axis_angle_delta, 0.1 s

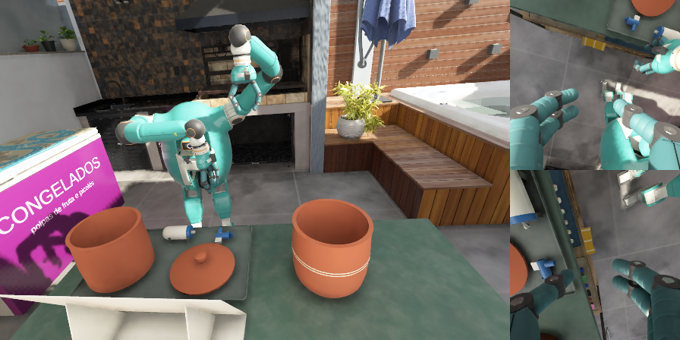R 494 81 162, -2 11 -99, -93 36 6, 46, tips 0 -34 146, 12 29 147, -12 29 147. L 439 255 439, 0 0 -100, 0 -100 0, 42, tips 0 31 146, 12 -28 147, -12 -28 147. Base. Camera 1384 140 639, -89 12 -44, 17 98 -8

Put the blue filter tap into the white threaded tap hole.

right position: 1.9 2.6 -3.6; rotation: 0.13 -0.13 0.98 9.7; gripper: 3.7; thumb: 0.0 0.7 -0.1; index: 0.0 -0.5 -0.1; middle: 0.0 -0.5 -0.1
left position: 0.0 0.0 0.0; gripper: 4.1; thumb: 0.0 -0.2 0.0; index: 0.0 0.0 0.0; middle: 0.0 0.0 0.0
